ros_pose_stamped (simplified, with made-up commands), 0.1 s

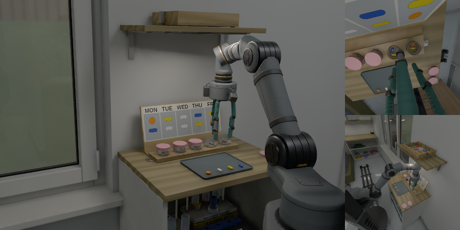R 332 -489 869, 0 0 -100, -26 -96 0, 60. Base. Camera 183 742 1253, 26 -93 -25, -96 -27 2
pose: {position: {x: 0.3323, y: -0.4890, z: 0.8689}, orientation: {x: -0.991, y: 0.134, z: -0.002, w: 0.001}}
gripper: {position: 0.0604}
base: {forward: 0.0000, left: 0.0000, turn_left: 0.000}

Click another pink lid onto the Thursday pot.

pose: {position: {x: 0.2825, y: -0.5151, z: 0.8688}, orientation: {x: -0.991, y: 0.134, z: -0.001, w: 0.000}}
base: {forward: 0.0002, left: 0.0002, turn_left: 0.000}
